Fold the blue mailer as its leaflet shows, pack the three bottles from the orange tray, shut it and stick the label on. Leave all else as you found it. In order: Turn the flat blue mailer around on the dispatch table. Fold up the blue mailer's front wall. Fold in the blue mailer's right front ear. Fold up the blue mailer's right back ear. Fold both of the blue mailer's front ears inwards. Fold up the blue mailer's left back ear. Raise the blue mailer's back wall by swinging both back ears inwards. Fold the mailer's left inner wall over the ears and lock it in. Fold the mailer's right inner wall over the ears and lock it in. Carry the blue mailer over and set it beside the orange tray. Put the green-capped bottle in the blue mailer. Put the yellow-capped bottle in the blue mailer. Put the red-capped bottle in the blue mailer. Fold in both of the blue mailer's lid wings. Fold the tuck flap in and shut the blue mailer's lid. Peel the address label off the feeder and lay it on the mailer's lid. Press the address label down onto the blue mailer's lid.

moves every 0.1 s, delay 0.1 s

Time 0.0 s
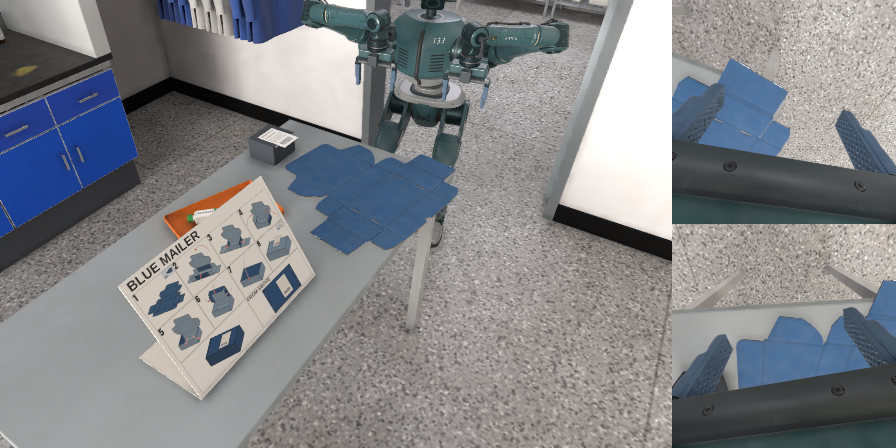C541 R531695647500600500591500459110e480651700 L599692614499600500592500460110e669650638

hold
B504499502
B513495508
B526490515
B539485522
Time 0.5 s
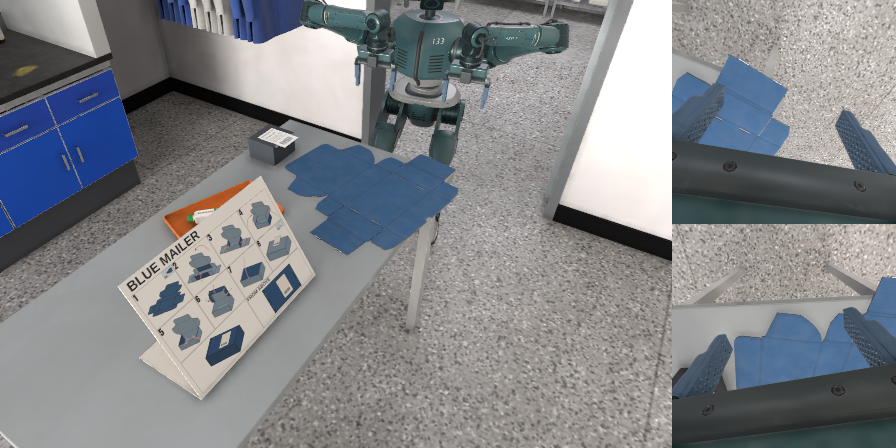C541 R531695645500600500592500460110e478651697 L598692613499600499592500461110e668650637

B548482528
B554480532
B556479533
B556479533
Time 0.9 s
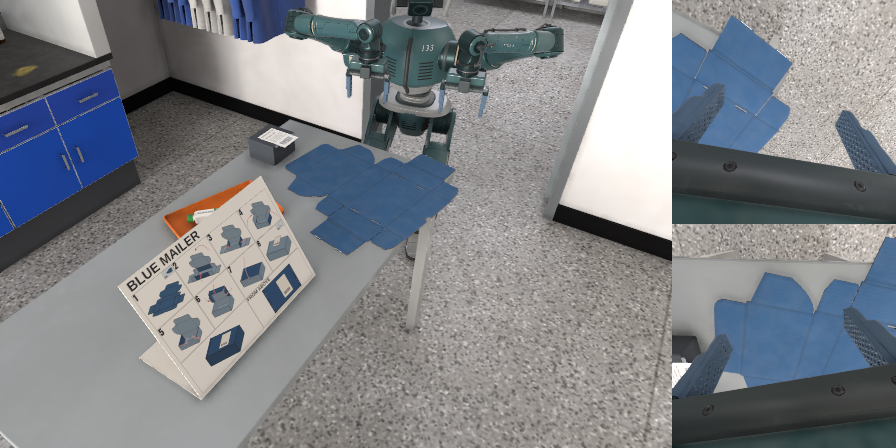C541 R522695622500600500595500469110e467651673 L593692596499600499595500470110e661650629

B551481530
B543484525
B533488520
B521492513
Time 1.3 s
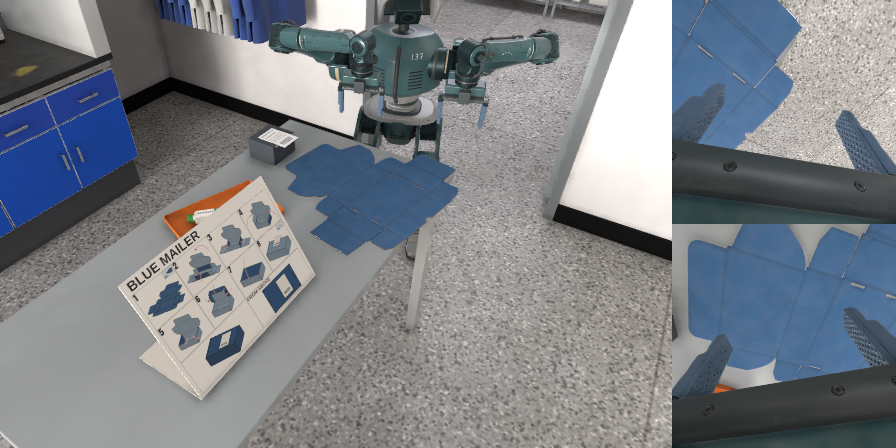C541 R516695599500600500597500477110e457651645 L589692580499600500598500478110e654650618

hold
hold
hold
hold
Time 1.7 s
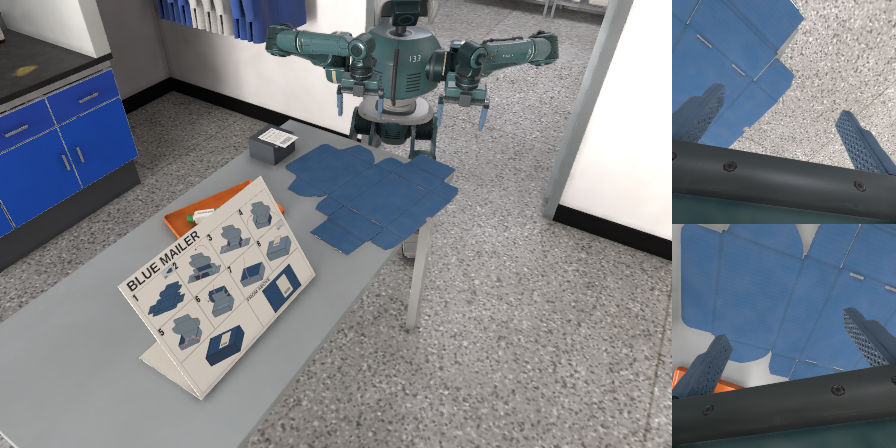C541 R516695596500600500598500479110e455651637 L589692577499600500598500480110e653650615

hold
hold
hold
R502504508500514500460 L491498477488508503500
R503508516500527500460 L482495454477516505500
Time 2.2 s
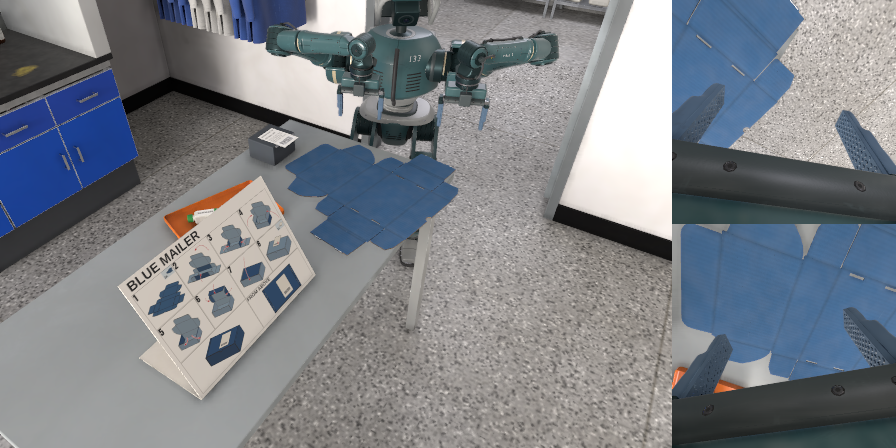C541 R516695596500600500598500479110e455651638 L589692577499600500598500480110e653650615

R503509519500532500460 L478491448473519504500e495501495
R503509518500532500460 L478487450472519503500e496500497
R504509519500532500460 L478482453471520502500e497501497
R504509519500532500460 L478479456471521500500e497503496
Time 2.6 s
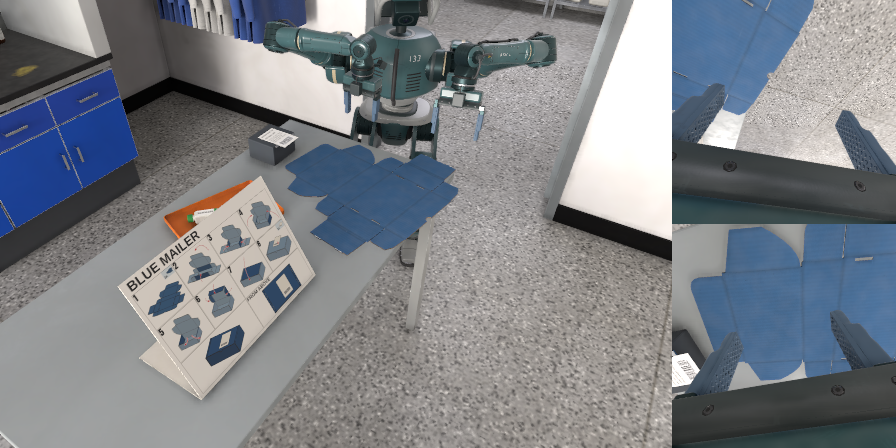C541 R518699603500600500579500439082e453649641 L580688557488593465589494456110e651651613

R504509518500532500460 L478475460472520498500e497502496
R504509518500532500460 L478472465472520496500e497501497
R504509519500533500460 L478470470472520495500
R504509519500533500460e500489510 L477468475472520494500
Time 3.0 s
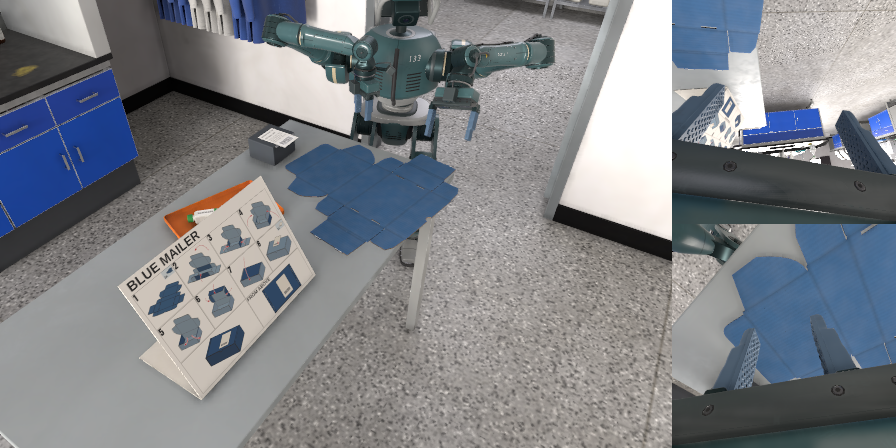C541 R520703611500600500541500409046e453645644 L570678540474572435572470438110e649651612

R503509519500533499463e502488511 L476467479471519493500
R503508518500530499500 L476467483471518492500
R502505511500518500500 L476468488472518490500
R501502503501506500500 L477469493473517489500
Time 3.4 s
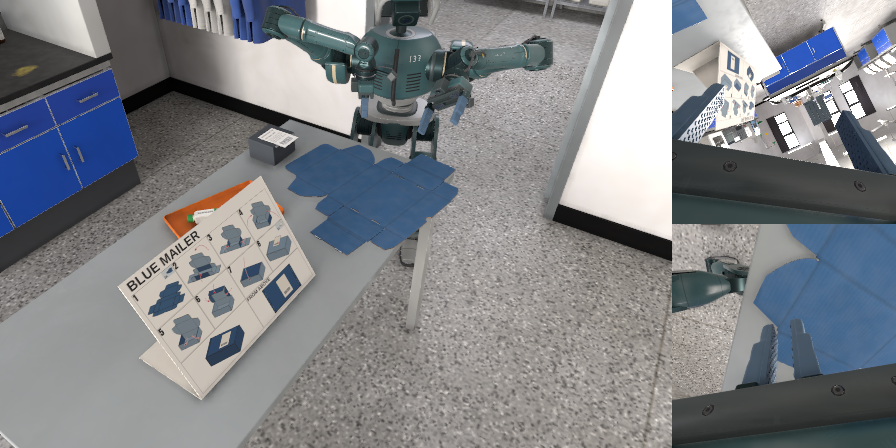C541 R521707620500600499494500400010e453640649 L560664530459544420549437440110e648652610

L476470498473516489500
R500500500500500500500 L475471502473516489500e497499499
L476473505473516489500e497498499
L477475508472515488500
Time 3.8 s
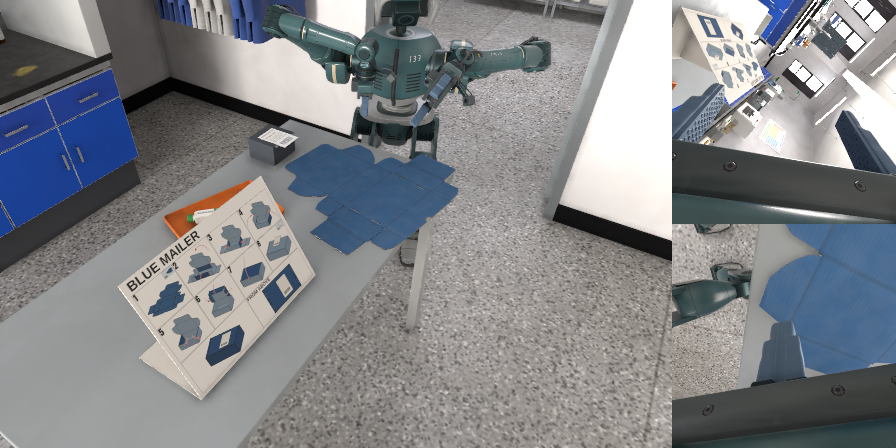C541 R521707621500600500488500401000e453640649 L549650529443518420524410464110e646652609

L477479512472515487500
L476482515472514487500
L477484518472514487500
L478487520473514487500
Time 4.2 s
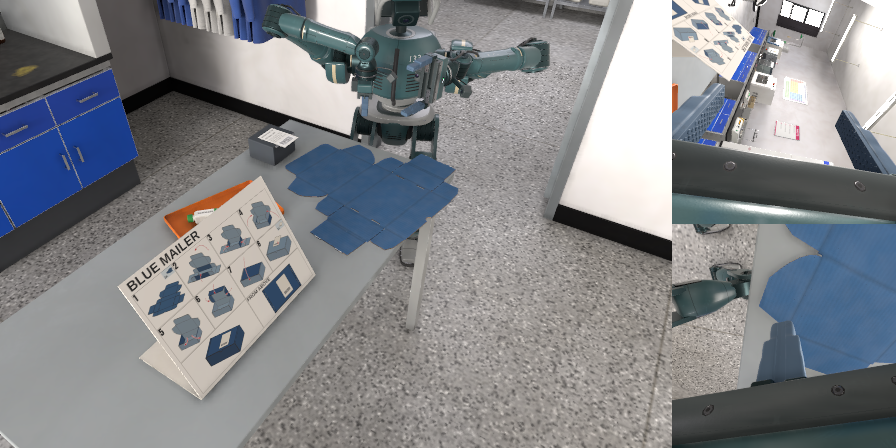C541 R521707621500600500488500401000e453640649 L539641535428497431501400503110e644653608

L479490522472514487500
L480495522474512488500
L488498514484507493500
hold
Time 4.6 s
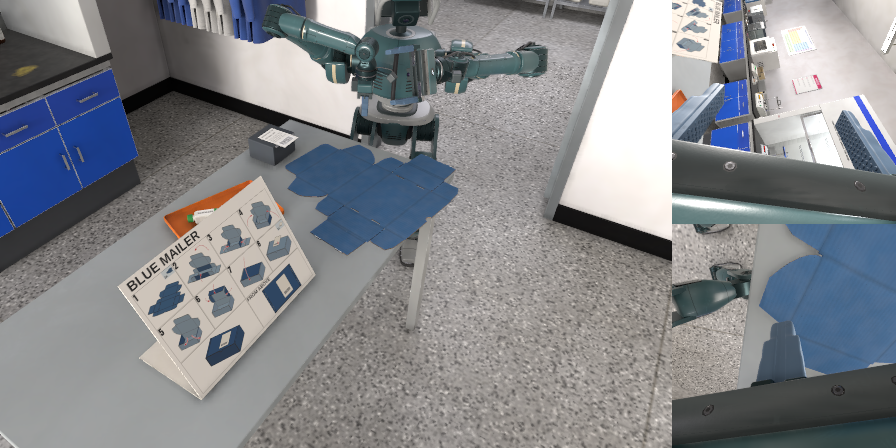C541 R521707621500600500488500401000e453640649 L530636544414487451487411544110e643655606

hold
hold
hold
L493501511488506494500
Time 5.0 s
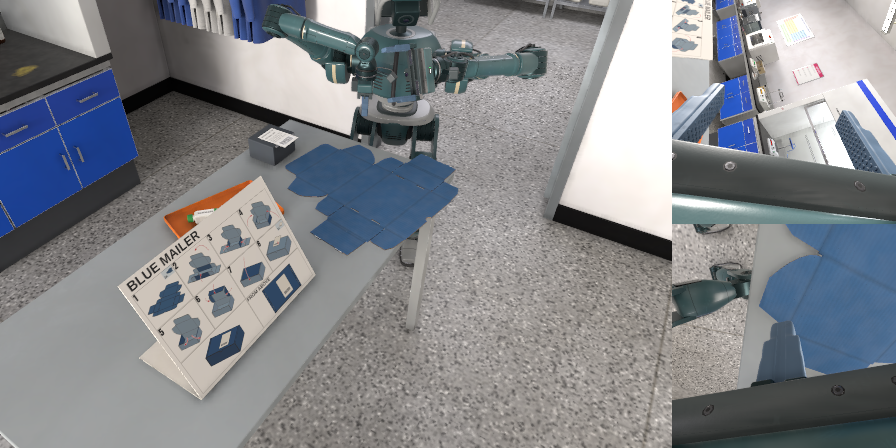C541 R522707621500600500488500401000e453640649 L529636545413486453487414549110e643656605

L485503522476511488500
L483506526472513486500
L484509527472513486500
L487513527472513487500
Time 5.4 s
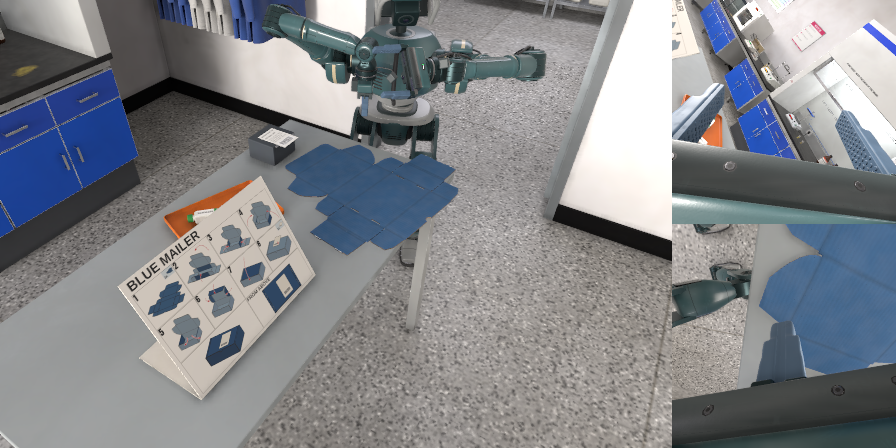C541 R521707621500600500488500401000e453640649 L523638555405489472485438577110e642657604

L489517527472514487500
L491520525473514486500
L492522525473514486500
L496526523473515487500
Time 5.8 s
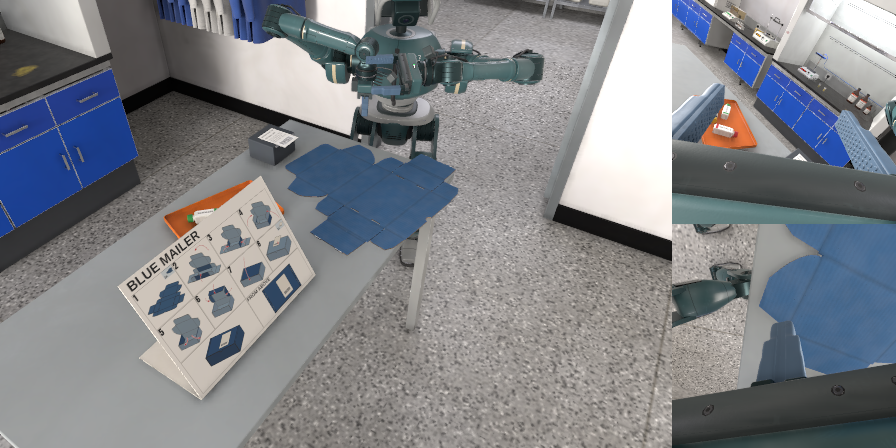C541 R521707621500600500488500401000e453640649 L519646566400501495494479598110e640659603

L499530520473515487460
L502531517474515486460e495497499
L503533517473516485460e494494500
L506534515474517486460e495496500
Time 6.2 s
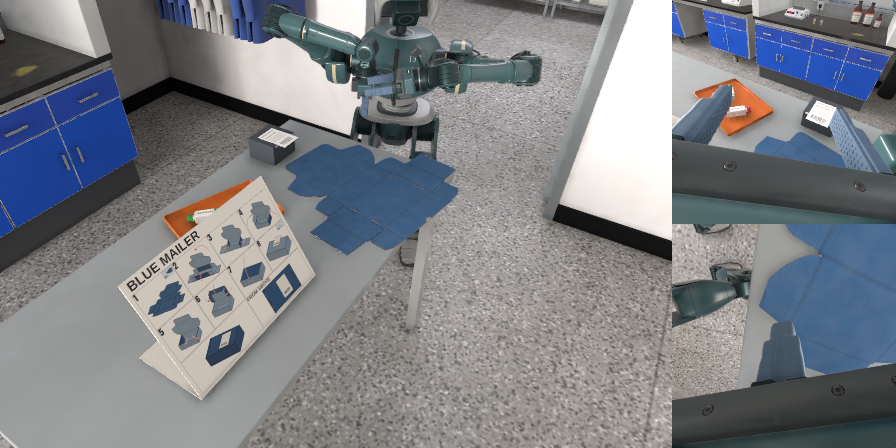C541 R522707621500600500488500401000e453640649 L519659575403523513517519597092e638660602

L510536511475517485460
L514537507475517485460
L517538505476518484460
L519538502477518483460
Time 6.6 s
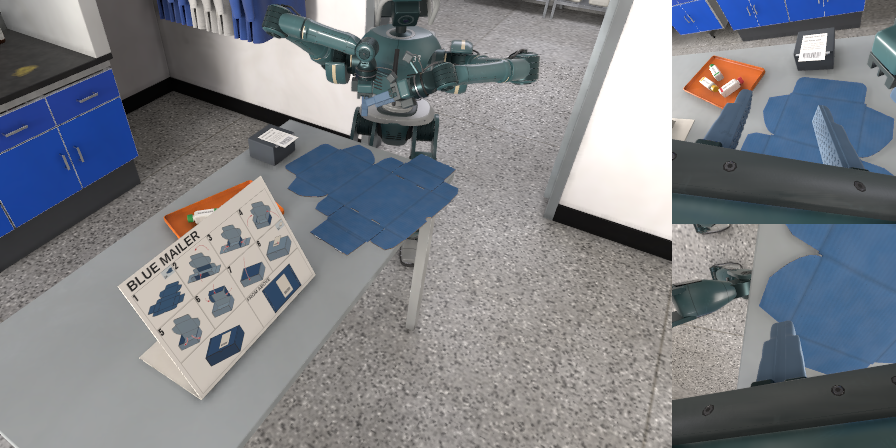C541 R521707621500600500488500401000e453640649 L524675579416549522547547574056e636658601

L522536499478518483460
L526534496479519482460e494492501
L529533492480519481466e494491502
L532531489481520480500e493492501
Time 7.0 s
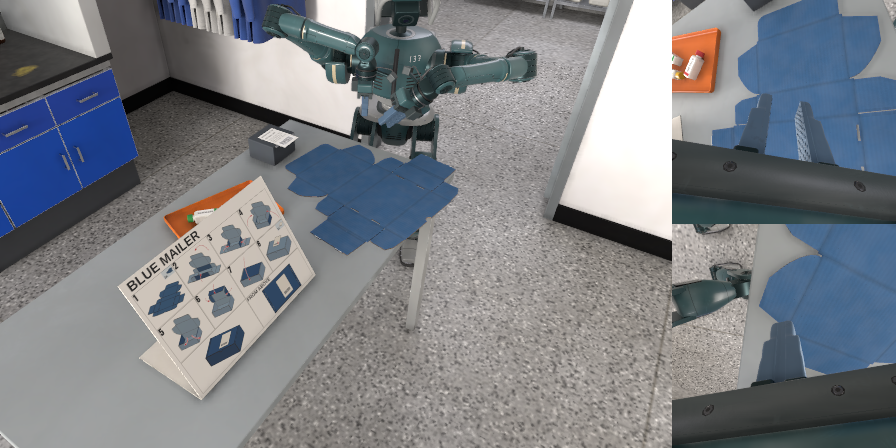C541 R522707621500600500488500401000e453640649 L534691578439576521577551539020e634657601

L536528487482520479500e493492501
L538524485483520478500e493491502
R500500500 L540521483485519477500e492491502
L542517481487519475500e491491502
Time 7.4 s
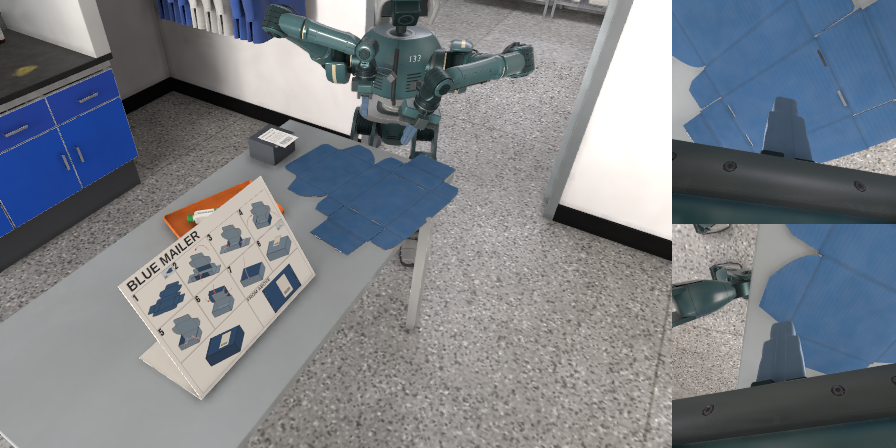C541 R522707621500600500488500401000e453640649 L550703571472595511596528501000e631653602

L541512482489517476500e492492502
L525506489493510485500e495494502
L508502497
hold
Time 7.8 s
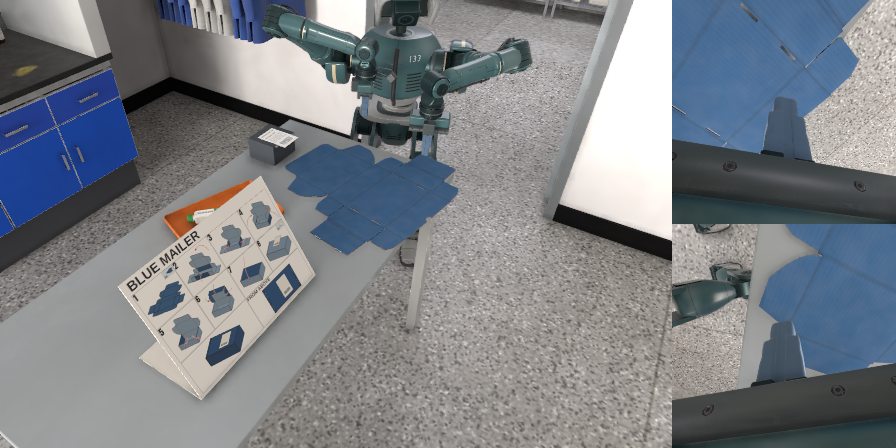C541 R521707621500600500488500401000e453640649 L564707565500600500598500480000e629650603

L500500500500500500500
hold
R499504500 L499504501
R493524500500499500500 L499522509
R486546500500498500500 L499543518
R483555501500498500500e489521492 L499551521
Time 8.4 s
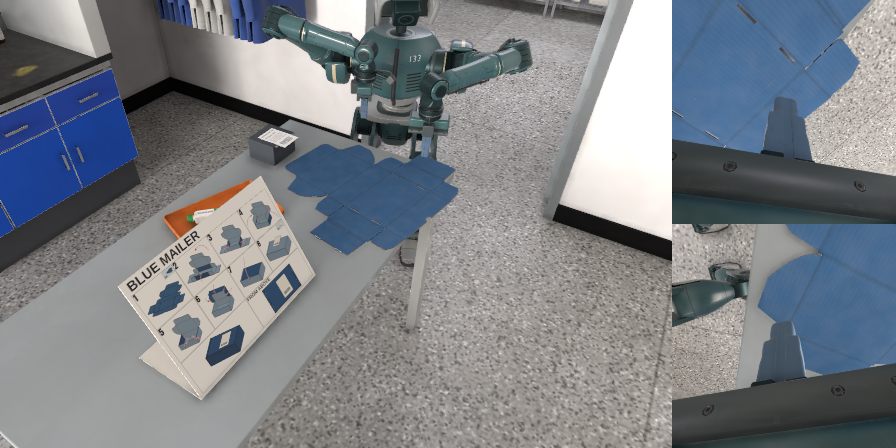C541 R520712621500600500489500401000e452642648 L564711566500600500598500480000e629651602

R485553501500498500500e492520491 L499549519e503513495
R489548501e496519489 L499544514e500512494
R493541500500499500500 L500539508e498513494
R497528500 L500528504
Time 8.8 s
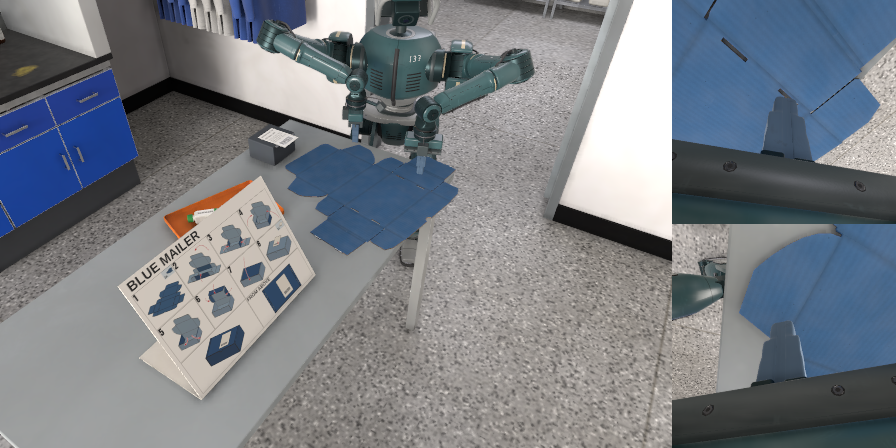C541 R514732621500600500492500400000e448651643 L563730574500600500598500480000e631657600

R500517500 L500517501
R500511500 L500511500
R500509500 L500509500
R500507500 L500505500
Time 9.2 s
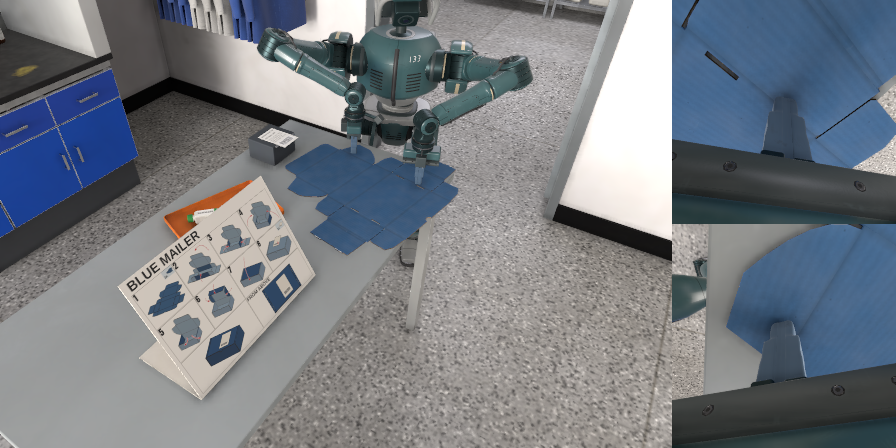C541 R513744621500600500492500400000e449656640 L563742575500600500598500480000e630661598

hold
hold
R498506497500496500500 L504504504500496500500
R497505493500492500500 L509505509500491500500
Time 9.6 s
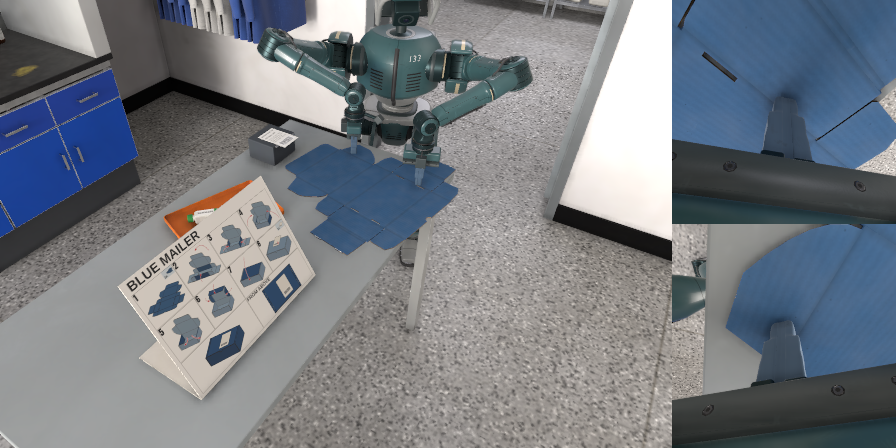C541 R513744621500600500493500400000e449656640 L563742575500600499598500481000e630661598

R494504487500487500500 L515505516501486500500
R492504482500483500500 L517505521502483499500
R489504479500481500500 L515505523502481499500
R487504478500481500500e495505501 L510505523501481500500e508492507
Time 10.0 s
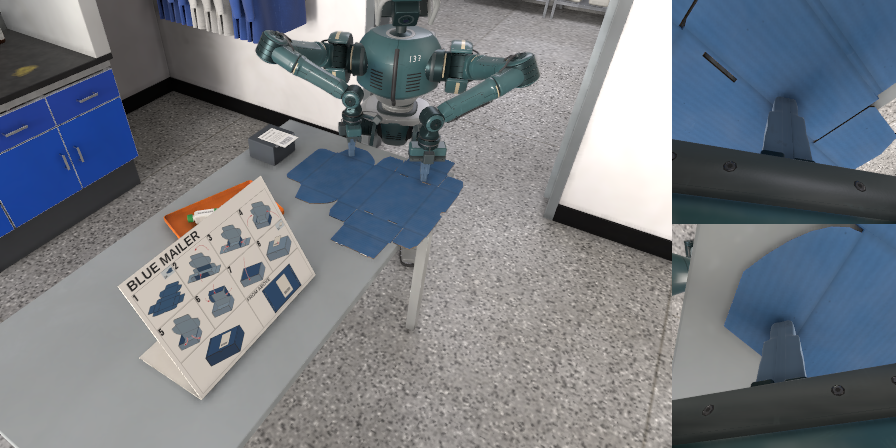C541 R511744616500600500514500401000e447657641 L569742581500600499600500502000e635660600

R485504477500481500500 L505505523501481500500
R484504476500481501500 L501505523501481499500
R483504474500481500500 L496505522501481499500
R483504472499481500500 L493504522501481500500
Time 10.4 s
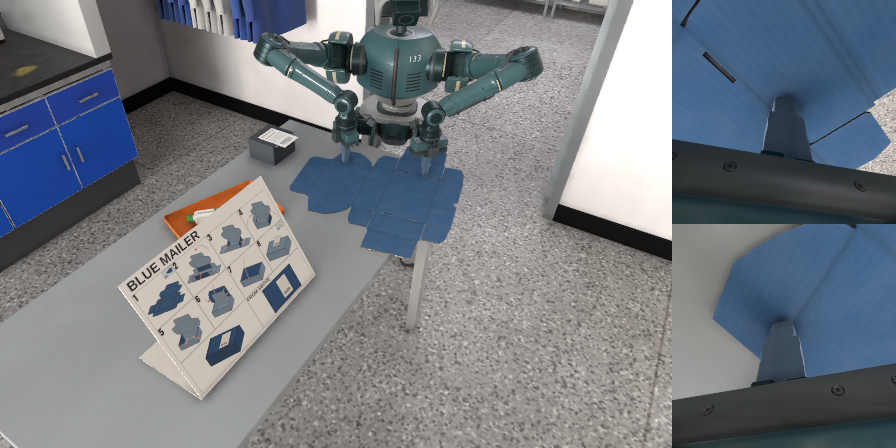C541 R506744608500600501538500408000e445660641 L571742589500600499596501527000e638656603

R483504471499481500500 L489504521502480500500
R483504470500481500500 L486504518502481500500
R484504468500481500500 L482504516501481500500
R485504467500481500500e506506492 L480504515500481500500e476492496
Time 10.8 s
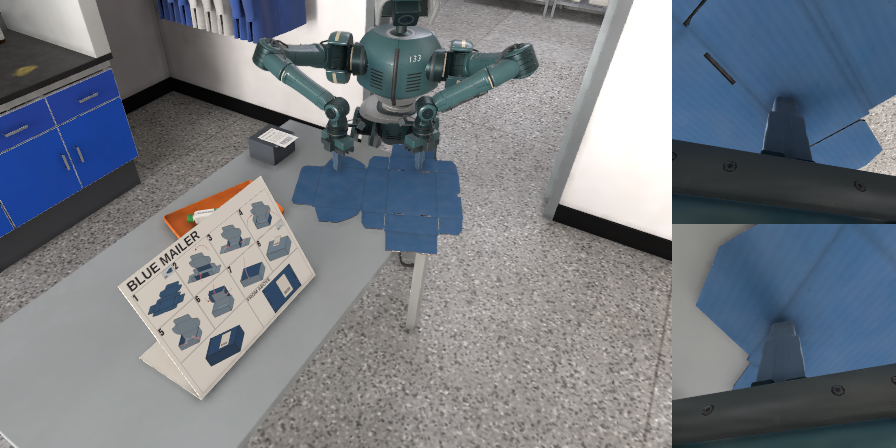C541 R498744595501600500566500425000e444664641 L566743598500600500583500556000e633654602

R487504466499480500500 L478504514500481500500e473493496
R487503466499480500500 L476504513501481500500e472494496
R489503467500481500500 L474504511501481501500e471495497
R490503467500481500500 L472504510501480501500
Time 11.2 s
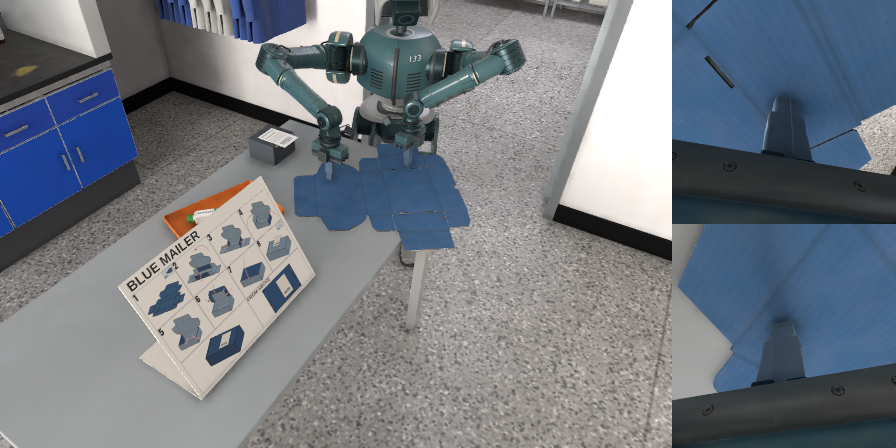C541 R492744581500600500585500447000e446666637 L557743604501600499564500577000e623650601

R493503467499481500500 L471504508501480500500
R495503468499482500500 L470504507500482500500
R497503474500485500500 L475504505500485501500
R498503481500489500500 L482504503501489501500
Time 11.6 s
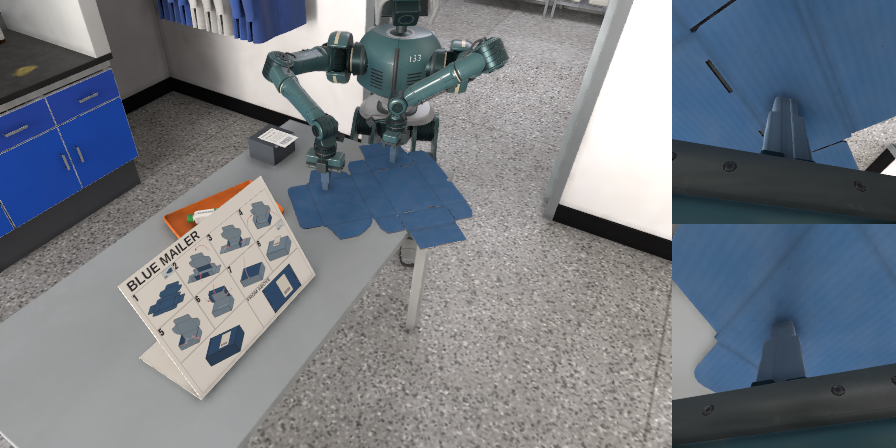C541 R489744568500600500596500471000e452671631 L545743607500600499540500591000e610648601

R500503489500494500500 L490504501501494500500
R500503495 L495504501500498500500
L498504500
hold
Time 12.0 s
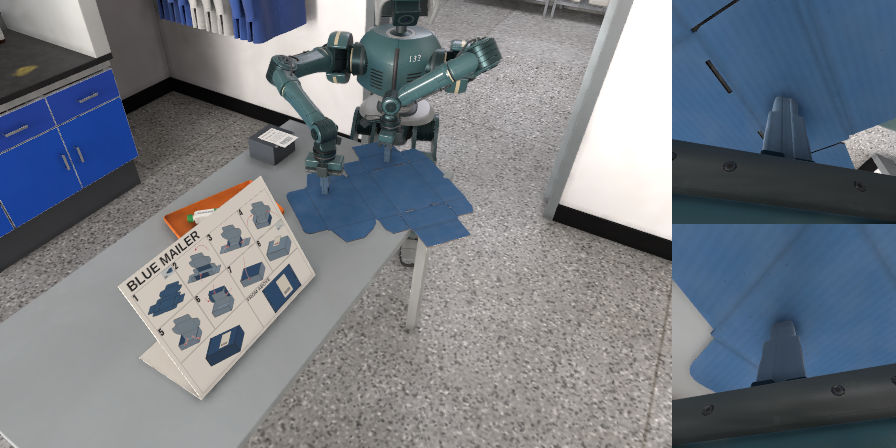C541 R489744564500600500598501479000e455672628 L542743608500600500533500594000e605648601

L499503500
R500497499 L499498500
R501491502500502499500 L501491497500503500500
R506485518499513500500 L513486482500513500500
R512483534499524500500 L524485467500524501500
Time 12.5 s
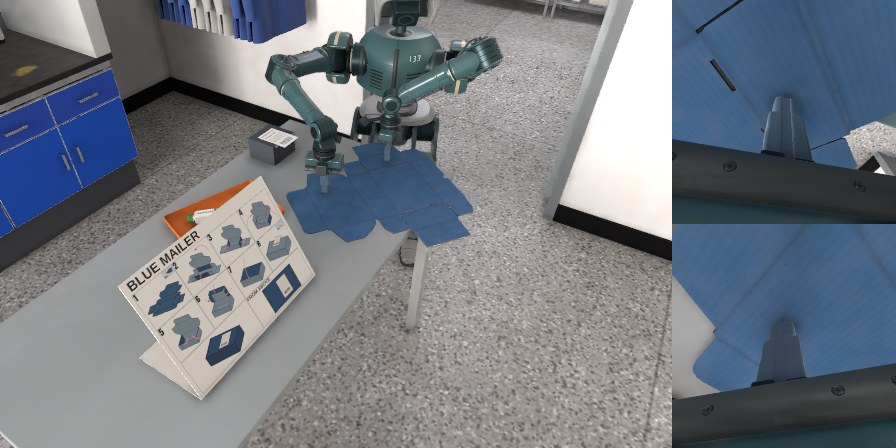C541 R489742565500600500597500475000e455672629 L542740607500600500537500593000e606648601

R516489537500529500500e488481515 L526491461500530500500
R518497533501530500500e495484510 L522497461500531499500
R520500529501530500500 L518500461500531499500
R523500526500530500500 L516500460500531500500e515514496
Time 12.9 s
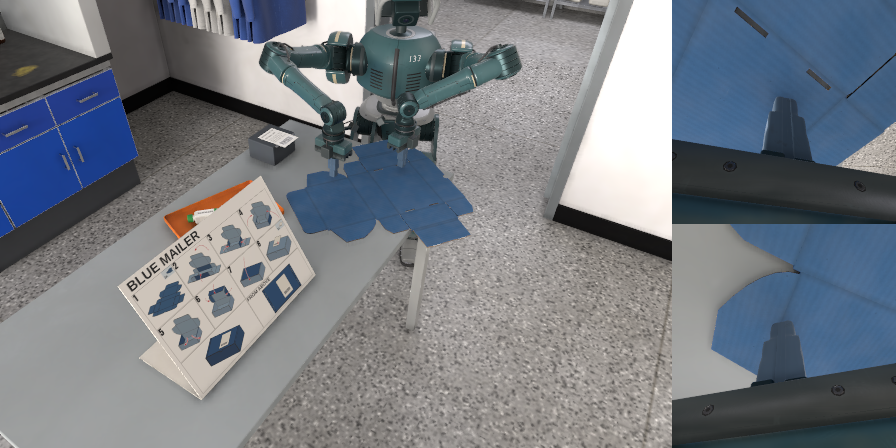C541 R496738580500600500578500437000e450664635 L552737590500600500573500568000e620653599

R526500523500530500500 L513500460500531500500e508513496
R529500520501530499500 L509501459500531500500e503515495
R532501516501530499500 L506501458500531500500e497516493
R534501513500529500500 L503501458499531500500e492514493
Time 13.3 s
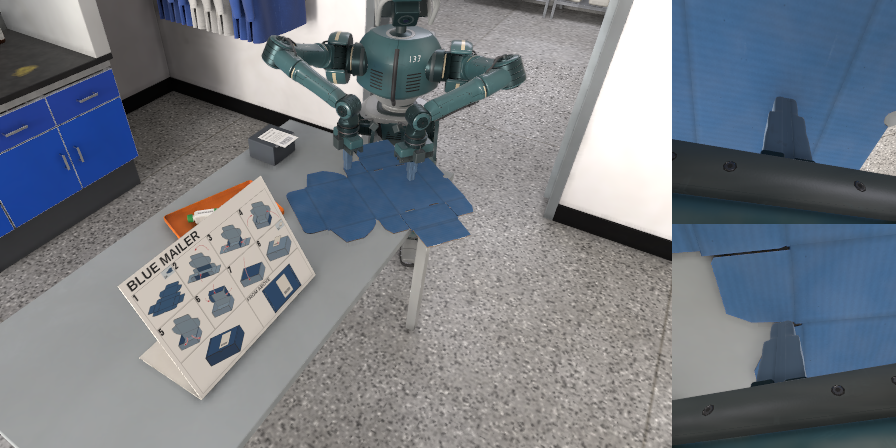C541 R509738590500600500542500409000e453659635 L557737572500600501596500528000e625660597

R535506510500521500500 L500501458499530500500
R533510507500512500500 L497502457500528500500
R519507503500505500500 L495507460500519500500
R507503501 L493511465499511500500
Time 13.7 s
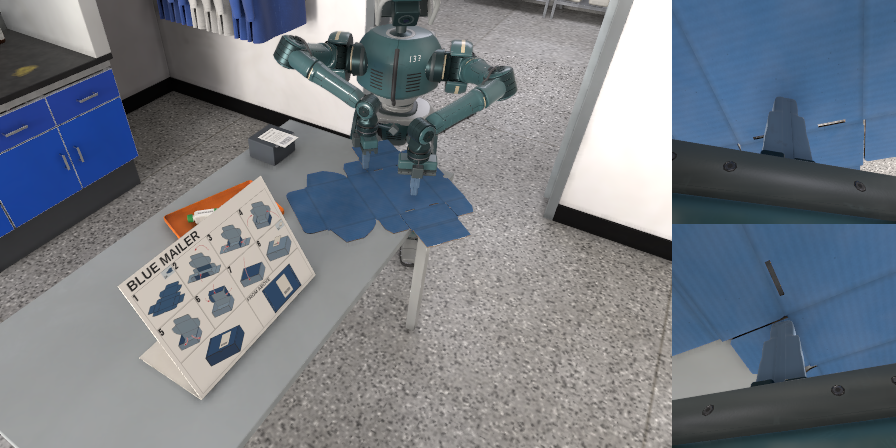C541 R523741593499600500517500401000e463657629 L556737553500600501599501486000e619667594

R500506500 L495512479
R500510500 L498512492
R500510500 L500510499
R500507500 L500507501
